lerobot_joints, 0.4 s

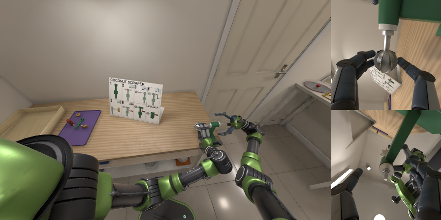R joints 19 35 53 109 -97 156, 608 -188 987, -39 92 0, -80 -33 -51, 107, tips 0 -63 146, 12 61 147, -12 61 147. L joints -56 16 99 -51 -97 64, 552 -76 982, 92 39 4, 3 1 -100, 47, tips 0 33 145, 12 -31 147, -12 -31 146. Torso joints 543. Base. Head 16 46. Camera 111 21 1550, 67 19 -72, 28 -96 0
{"right_j1.pos": 19.4, "right_j2.pos": 35.5, "right_j3.pos": 52.6, "right_j4.pos": 108.8, "right_j5.pos": -96.5, "right_j6.pos": 155.8, "right_grip.pos": 84, "right_thumb_x.pos": 0.0, "right_thumb_y.pos": -62.5, "right_thumb_z.pos": 146.0, "right_index_x.pos": 11.5, "right_index_y.pos": 60.7, "right_index_z.pos": 147.1, "right_middle_x.pos": -11.5, "right_middle_y.pos": 61.5, "right_middle_z.pos": 147.1, "left_j1.pos": -55.8, "left_j2.pos": 15.8, "left_j3.pos": 99.3, "left_j4.pos": -51.3, "left_j5.pos": -96.9, "left_j6.pos": 63.6, "left_grip.pos": 37, "left_thumb_x.pos": 0.0, "left_thumb_y.pos": 32.7, "left_thumb_z.pos": 145.0, "left_index_x.pos": 11.5, "left_index_y.pos": -30.9, "left_index_z.pos": 146.5, "left_middle_x.pos": -11.5, "left_middle_y.pos": -31.1, "left_middle_z.pos": 146.4, "t1.pos": 543.2, "forward.pos": 0.0, "left.pos": 0.0, "turn_left.pos": 0.0, "pan.pos": 16.1, "tilt.pos": 46.0}

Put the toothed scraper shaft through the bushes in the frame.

{"right_j1.pos": 22.1, "right_j2.pos": 39.5, "right_j3.pos": 48.1, "right_j4.pos": 102.7, "right_j5.pos": -97.0, "right_j6.pos": 162.0, "right_grip.pos": 57, "right_thumb_x.pos": 0.0, "right_thumb_y.pos": -43.6, "right_thumb_z.pos": 143.0, "right_index_x.pos": 11.5, "right_index_y.pos": 41.7, "right_index_z.pos": 143.0, "right_middle_x.pos": -11.5, "right_middle_y.pos": 41.9, "right_middle_z.pos": 144.0, "left_j1.pos": -59.3, "left_j2.pos": 14.7, "left_j3.pos": 100.9, "left_j4.pos": -52.4, "left_j5.pos": -99.5, "left_j6.pos": 65.6, "left_grip.pos": 56, "left_thumb_x.pos": 0.0, "left_thumb_y.pos": 46.1, "left_thumb_z.pos": 145.0, "left_index_x.pos": 11.5, "left_index_y.pos": -42.5, "left_index_z.pos": 146.5, "left_middle_x.pos": -11.5, "left_middle_y.pos": -42.4, "left_middle_z.pos": 146.4, "t1.pos": 543.3, "forward.pos": 0.0, "left.pos": 0.0, "turn_left.pos": 0.0, "pan.pos": 16.0, "tilt.pos": 45.9}
